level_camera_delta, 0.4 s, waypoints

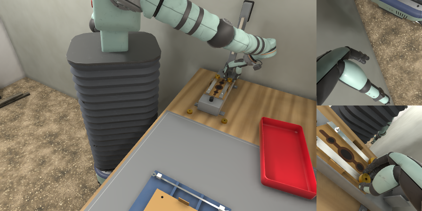R 360 527 845, 0 100 0, -85 0 52, 17, tips 13 24 104, 20 55 105, 5 54 105. L -320 866 1252, -72 67 18, -69 -71 -13, 81, tips 13 10 103, 18 -89 104, 3 -89 105. Base. Camera 1366, 2 64 77, 100 -3 0

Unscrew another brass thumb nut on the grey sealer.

R500500501500538500504t500498500i500503500m501503500 L500500500 B500500500
